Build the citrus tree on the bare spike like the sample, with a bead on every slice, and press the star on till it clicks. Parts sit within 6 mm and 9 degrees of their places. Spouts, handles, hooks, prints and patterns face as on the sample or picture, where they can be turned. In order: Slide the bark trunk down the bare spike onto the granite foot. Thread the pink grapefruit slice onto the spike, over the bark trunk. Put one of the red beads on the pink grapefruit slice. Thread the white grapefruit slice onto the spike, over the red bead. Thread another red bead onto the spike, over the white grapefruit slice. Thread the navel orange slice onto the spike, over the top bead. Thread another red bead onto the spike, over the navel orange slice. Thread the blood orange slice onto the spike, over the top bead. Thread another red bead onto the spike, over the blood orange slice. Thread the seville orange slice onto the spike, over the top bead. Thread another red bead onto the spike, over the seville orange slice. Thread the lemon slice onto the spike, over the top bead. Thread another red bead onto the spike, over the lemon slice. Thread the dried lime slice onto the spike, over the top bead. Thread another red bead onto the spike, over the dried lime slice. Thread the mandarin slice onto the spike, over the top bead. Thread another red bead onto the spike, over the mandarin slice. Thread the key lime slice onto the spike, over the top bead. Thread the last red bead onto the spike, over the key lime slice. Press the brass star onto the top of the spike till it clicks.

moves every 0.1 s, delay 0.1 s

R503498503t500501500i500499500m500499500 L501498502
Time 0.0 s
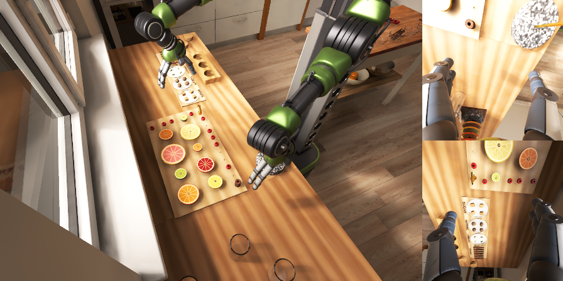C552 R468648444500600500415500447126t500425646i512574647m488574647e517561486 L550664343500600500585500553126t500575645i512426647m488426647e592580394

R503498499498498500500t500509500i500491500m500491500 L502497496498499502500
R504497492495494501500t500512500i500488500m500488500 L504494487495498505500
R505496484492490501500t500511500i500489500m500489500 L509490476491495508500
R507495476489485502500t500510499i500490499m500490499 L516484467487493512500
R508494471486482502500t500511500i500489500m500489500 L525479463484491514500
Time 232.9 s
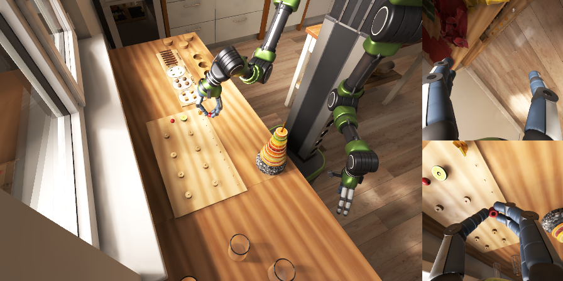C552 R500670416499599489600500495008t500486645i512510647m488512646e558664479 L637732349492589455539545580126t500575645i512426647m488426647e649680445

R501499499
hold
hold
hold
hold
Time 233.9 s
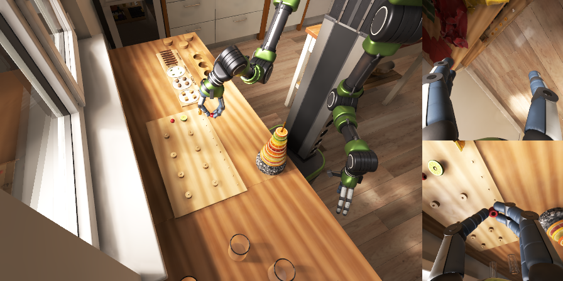C552 R503668414500599489600500500008t500486645i512510647m488512646e558664478 L637732349492589455539545580126t500575645i512426647m488426647e649680445

R551466468501476501500
R555464466501474500500
R556463465501474500500
R556462465500473500500
R556462466500473500500
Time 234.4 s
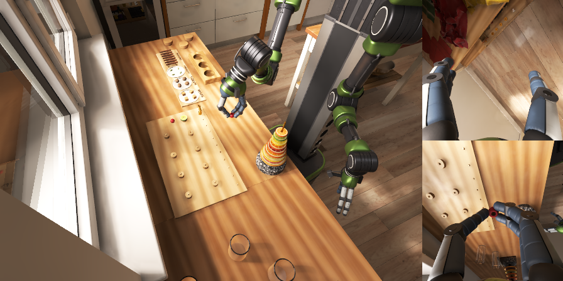C552 R525654400502600492594501534008t500486645i512510647m488512646e564658467 L637732349492589455539545580126t500575645i512426647m488426647e649680445

R556462466500473500500
R555462466501474500500
R555463466501474500500
R553464467501475500500
R550466469500476500500
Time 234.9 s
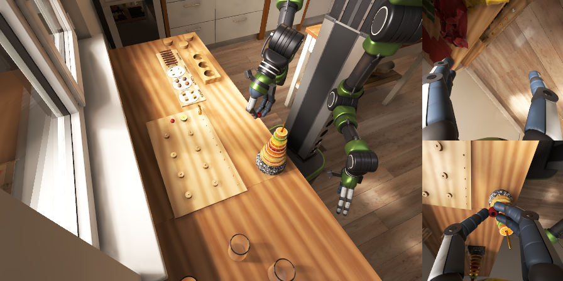C552 R546640386505600494576500565008t500486645i512510647m488512646e570649456 L637732349492589455539545580126t500575645i512426647m488426647e649680445

R543470473500479500500
R537475478500483500500
R528481484500487500500
R521486489500491500500
R513491494499494500500
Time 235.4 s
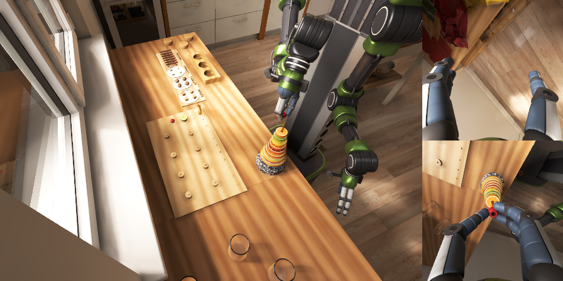C552 R559631378505600496561500579008t500486645i512510646m488512646e575642449 L637732349492589455539545580126t500575645i512426647m488426647e649680445

hold
hold
hold
hold
hold
hold
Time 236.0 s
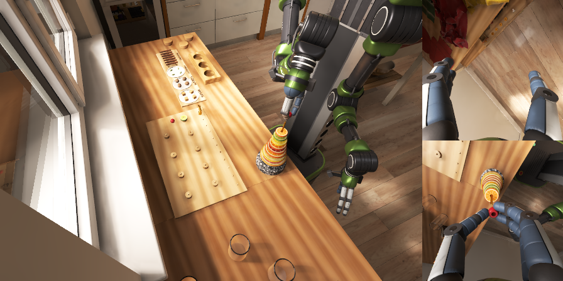C552 R561630376505600496558501582008t500486645i512510646m488513646e576640447 L637732349492589455539545580126t500575645i512426647m488426647e649680445

hold
hold
R499499503
hold
hold
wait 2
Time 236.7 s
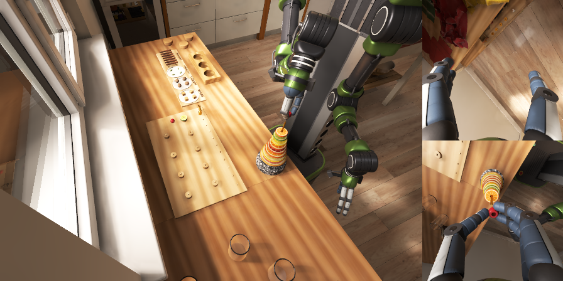C552 R561630376505600495558501582008t500486645i512510646m488513646e576641448 L637732349492589455539545580126t500575645i512426647m488426647e649680445

R500503500
R499508499
R499511499
R499512500
R500514501
R500517501
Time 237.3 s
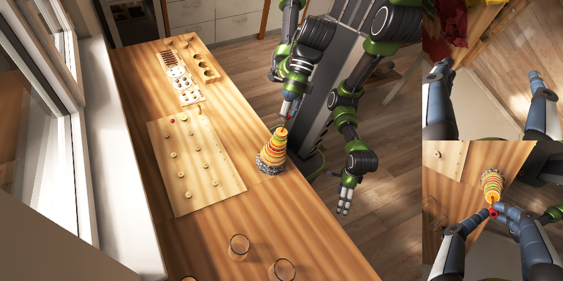C552 R561632376505600496558501582008t500486645i512510646m488513646e576642449 L637732349492589455539545580126t500575645i512426647m488426647e649680445

R501523501t500505498i500497499m500497499
R501528501t500504498i500498499
R501531502
R500529502t500504499
R500521502
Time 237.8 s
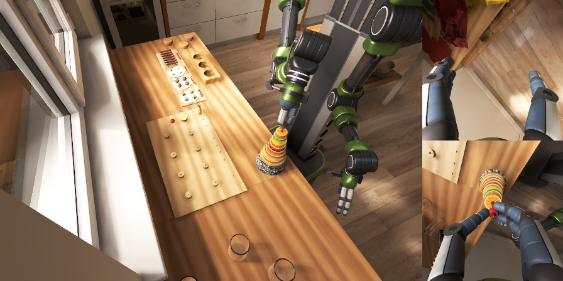C552 R561643376505600496558500582009t500486645i512510646m488513646e577648454 L637732349492589455539545580126t500575645i512426647m488426647e649680445

R500512502
hold
hold
hold
hold
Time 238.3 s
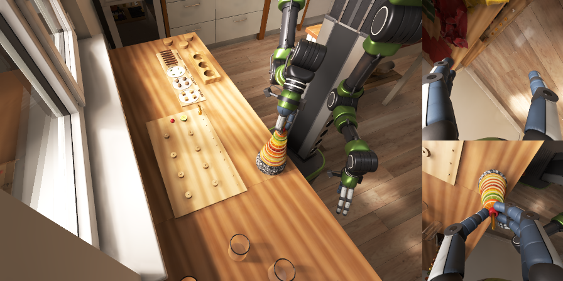C552 R561647376505600496558501582009t500486646i512510646m488513646e577650455 L637732349492589455539545580126t500575645i512426647m488426647e649680445

R501498501t500502499i500499499m500498499
R500495502t500499500i500499500m500499500
R496486506t500498500i500501500m500502500
R488477512t500497500i500503500m500503500
R473472522500502500500t500497500i500504500m500505500
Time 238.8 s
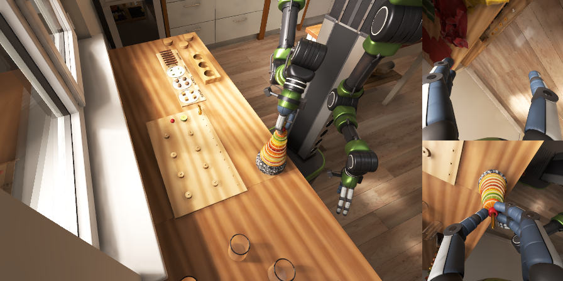C552 R561646376505600496558501582011t500484646i512511646m488514646e577650455 L637732349492589455539545580126t500575645i512426647m488426647e649680445

R459476531500503500500t500493500i500510500m500508500
R448492537500507500500t500485500i500517500m500516500
R442510540500510500500t500484500i500519500m500516500
R441525540501513500500
R441532539501514500500
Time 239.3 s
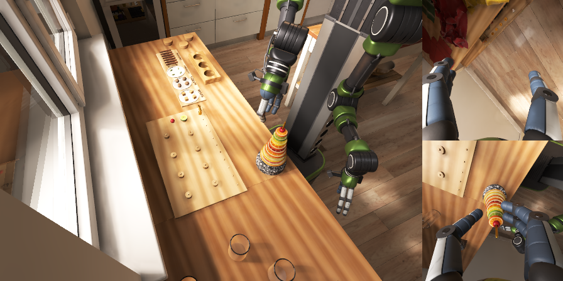C552 R543641388505600495564501577044t500469646i512529647m488530647e567652459 L637732349492589455539545580126t500575645i512426647m488426647e649680445

R441535539501514500500
R441537539500515500500
R441537539500515500500
R441537539500515500500
R441536539500514500500
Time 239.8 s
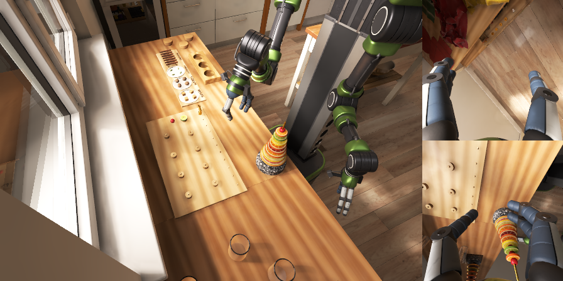C552 R521655402505600494577500564051t500465646i512534646m488534646e559660472 L637732349492589455539545580126t500575645i512426647m488426647e649680445

R442537539500514501500
R442537539500515501500
R442537538500515501500
R441536538500515500500
R441536538500514500500
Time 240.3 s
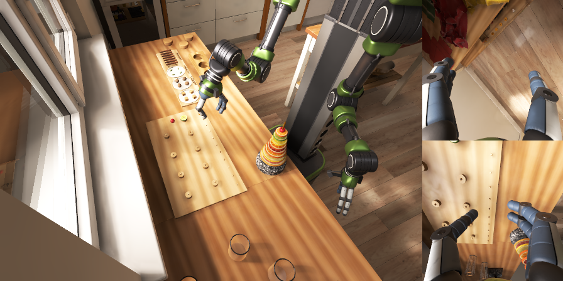C552 R500667415504600494587500549051t500465646i512534646m488534646e555664481 L637732349492589455539545580126t500575645i512426647m488426647e649680445

R444535537500514501500
R447533535500513501500
R454528531500512501500
R462524526500510501500
R471518520500507501500
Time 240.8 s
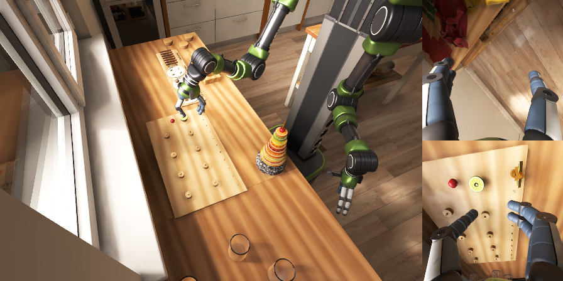C552 R479681428503600493594499533052t500465646i512534646m488534646e550666489 L637732349492589455539545580126t500575645i512426647m488426647e649680445

R479513515500505501500
R488507509500503500500
R494503505
R498501502500501500500
R500500501
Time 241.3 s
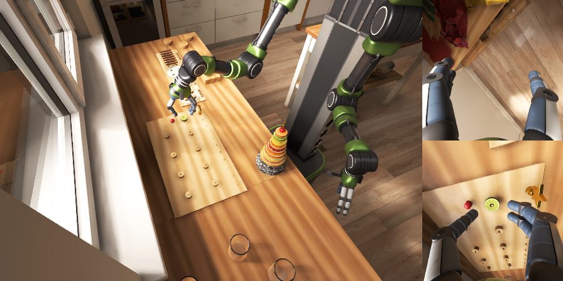C552 R470686433502600493597500526052t500465646i512534646m488534646e547666491 L637732349492589455539545580126t500575645i512426647m488426647e649680445

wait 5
R501499500
hold
hold
R501509500t500505500i500495500m500495500
R501519499
R501523500t500505500
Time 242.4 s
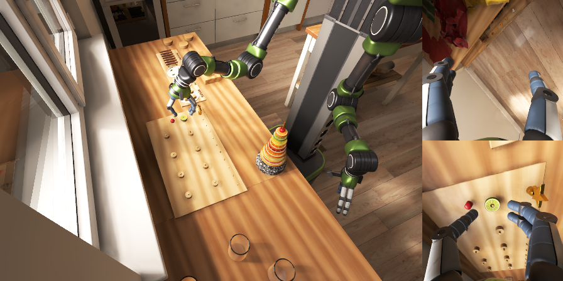C552 R470687433502600493597500525051t500466646i512533646m488533646e547666491 L637732349492589455539545580126t500575645i512426647m488426647e649680445

R500520500t500506500i500495500m500495500
R500512501t500506500i500495500m500495500
Rt500506500i500495500m500495500
Rt500506500i500495500m500495500
R501500501t500506500i500495500m500495500
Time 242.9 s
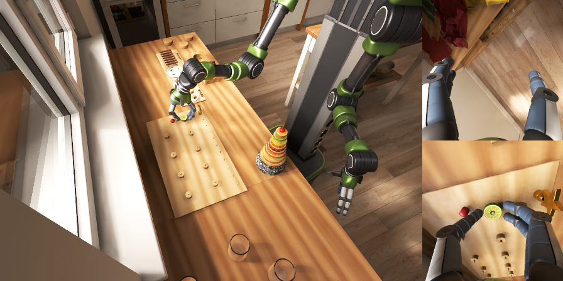C552 R470694433502600493597500526033t500475646i512525647m488525646e549667493 L637732349492589455539545580126t500575645i512426647m488426647e649680445

Rt500506500i500495500m500495500
Rt500506500i500495500m500495500
Rt500503499i500499500m500499500
Rt500505498i500497499m500497499
hold
R501498500
R501487500
